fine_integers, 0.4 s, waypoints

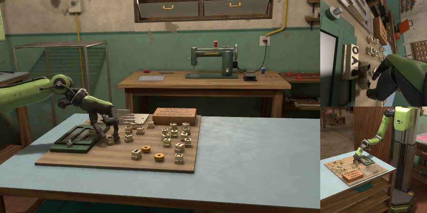R 527 -313 49, 27 -56 -78, 90 43 0, 15, tips 15 25 125, 15 68 126, 6 44 74, -10 40 66. Base. Camera 576 -1283 407, 12 95 -27, 99 -13 -3
52693,-31309,4863,13468,21396,-4690,1523,1464,2545,12464,1477,6782,12571,637,4353,7391,-988,4030,6592,0,0,0

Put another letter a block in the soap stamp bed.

52577,-31338,3599,12475,21278,-4808,1545,1468,2554,12465,1441,6820,12559,630,4366,7416,-986,4030,6601,-3,0,-3
